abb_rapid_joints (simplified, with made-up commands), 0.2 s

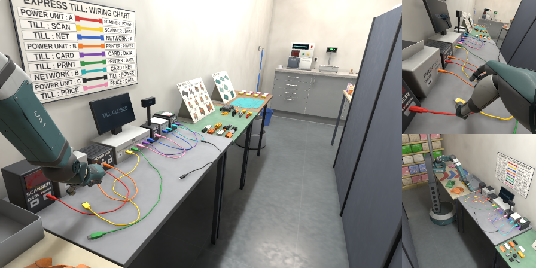R joints 47 67 82 -16 47, 565 -497 885, 53 7 -84, 12 -99 0, 41, tips 16 8 120, 15 84 118, 6 43 74. Torso joints 751. Base. Camera -150 -241 1343, 63 -69 -36, -73 -68 5
MoveAbsJ [47.4,66.6,81.9,-16.2,46.7], v10, fine, tool0;
g_MoveTo 40.9;
Set_thumb [15.5,7.6,119.7];
Set_index [15.2,83.8,117.9];
Set_middle [6.2,43.3,73.7];
Set_torso [751.5];
Set_base [0.0,0.0,0.0];

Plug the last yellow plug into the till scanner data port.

MoveAbsJ [47.3,67.4,81.3,-16.5,47.0], v30, fine, tool0;
g_MoveTo 27.6;
Set_thumb [16.0,18.7,106.4];
Set_index [16.2,73.2,107.3];
Set_middle [6.2,43.4,73.1];
